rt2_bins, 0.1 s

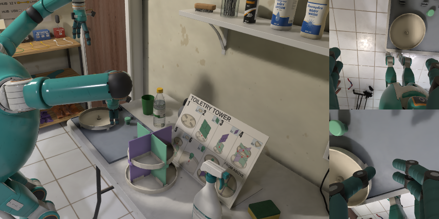R 455 -137 853, 10 16 -98, -46 -87 -19, 26, tips 0 -22 145, 12 21 146, -12 21 147. L 473 186 1163, 0 0 -100, 0 -100 0, 126, tips 0 75 145, 12 -74 147, -12 -74 147. Base. Camera -109 -1228 1571, 55 69 -48, 79 -61 2

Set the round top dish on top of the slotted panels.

0 122 144 124 133 126 134 204 128 128 128 128 128 128 128 128 128 128 128 128 128 128 128 0 128 128 128 128 128 128 128 128 128 128 128 128
